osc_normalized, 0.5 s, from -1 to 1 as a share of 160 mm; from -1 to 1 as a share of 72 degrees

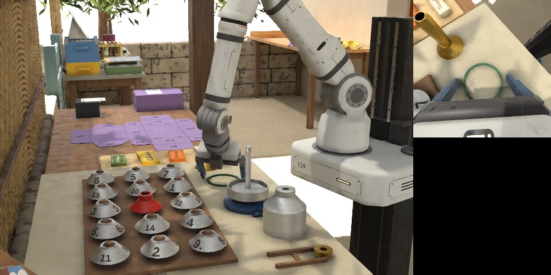R 343 -182 6, -37 -33 -87, -65 76 0, 110. Camera 1128 961 511, -52 -81 -27, -84 54 -1

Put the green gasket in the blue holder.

[0.001, 0.000, -0.010, 0.001, 0.002, 0.001, -0.53]
